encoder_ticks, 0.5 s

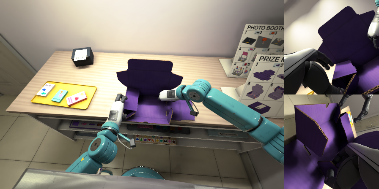R joints 47 35 -60 100 51 -51 -44, 513 -95 28, 44 -8 -89, 6 100 -6, 0, tips 17 36 107, 20 49 108, 6 45 61. L joints -9 17 -37 126 -55 -46 67, 420 109 76, 63 -11 -77, -78 -10 -62, 66, tips 16 -6 124, 21 -87 126, 4 -87 125. Torso joints 278. Base. Head 5 54. Camera 150 6 564, 58 5 -81, 8 -100 0
2586,2443,1371,3182,2627,1466,1550,0,17,36,107,20,49,108,6,45,61,1942,2246,1630,3486,1424,1520,2807,66,16,-6,124,21,-87,126,4,-87,125,278,0,0,2048,2100,2666

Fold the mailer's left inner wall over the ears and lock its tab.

2581,2437,1364,3166,2629,1473,1540,0,21,60,92,23,31,92,7,45,63,1931,2155,1597,3445,1240,1372,3007,67,16,-5,124,21,-87,126,4,-87,125,278,0,0,2048,2099,2667
